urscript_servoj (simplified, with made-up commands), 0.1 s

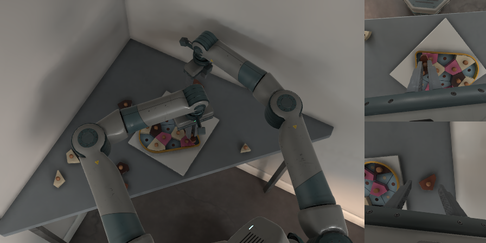R joints 93 3 -93 43 -86 85 5, 804 -32 62, 7 5 -100, 57 -82 0, 74. L joints 93 20 -87 100 93 -94 93, 577 31 76, 0 0 -100, -22 98 1, 13. Torso joints 601. Base. Camera 7 197 1374, 43 -10 -90, -17 -98 2
right: servoj([1.6259, 0.0608, -1.6198, 0.7492, -1.5081, 1.4902, 0.0841])
right: rq_move(107)
left: servoj([1.6169, 0.3510, -1.5198, 1.7476, 1.6241, -1.6325, 1.6229])
left: rq_move(229)
set_torso([0.601])
set_base([0.000, 0.000, 0.0000])

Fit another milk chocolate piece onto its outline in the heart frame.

right: servoj([1.6245, 0.0757, -1.6227, 0.7617, -1.5170, 1.4695, 0.1484])
left: servoj([1.6128, 0.3206, -1.5206, 1.7212, 1.6144, -1.6251, 1.6623])
left: rq_move(237)
set_base([0.000, 0.000, -0.0002])
